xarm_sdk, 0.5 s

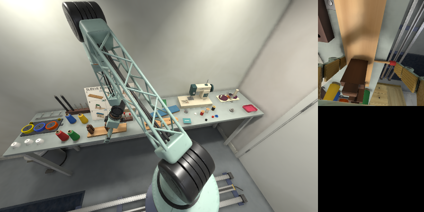R 695 18 17, 34 36 -87, -75 67 -2, 157. Base. Camera 30 146 850, 44 -56 -70, -79 -61 0
arm.set_servo_cartesian([694.8, 18.4, 17.1, -178.8, 29.8, -131.1])
arm.set_gripper_position(759)
base.move(0.0, 0.0, 0.0)

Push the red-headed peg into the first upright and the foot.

arm.set_servo_cartesian([703.0, 4.4, 26.7, -179.9, 30.0, -131.6])
arm.set_gripper_position(619)
